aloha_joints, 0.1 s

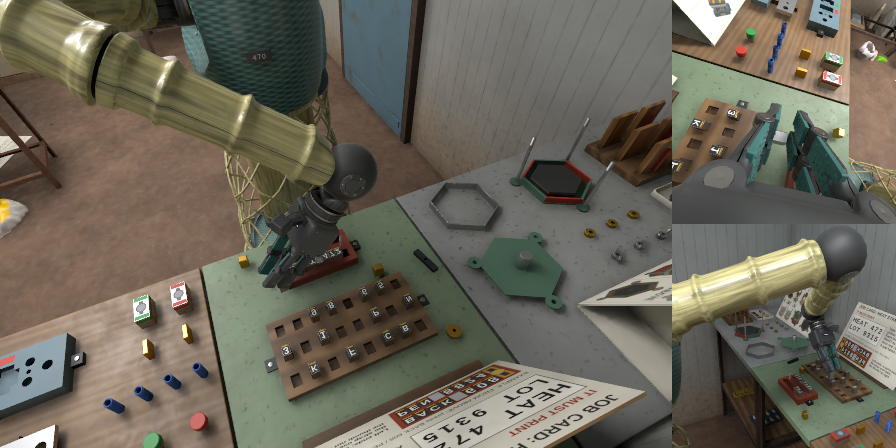R joints 110 11 54 100 92 94 -18, 711 -45 988, 13 -63 -77, -98 -18 -1, 19. Torso joints 713. Base. Camera 1083 15 1529, -64 9 -76, 22 97 -6
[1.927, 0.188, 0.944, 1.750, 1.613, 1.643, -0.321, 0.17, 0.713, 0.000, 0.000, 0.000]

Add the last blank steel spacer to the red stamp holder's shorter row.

[1.933, 0.160, 0.963, 1.822, 1.652, 1.656, -0.228, 0.07, 0.713, 0.000, 0.000, 0.000]
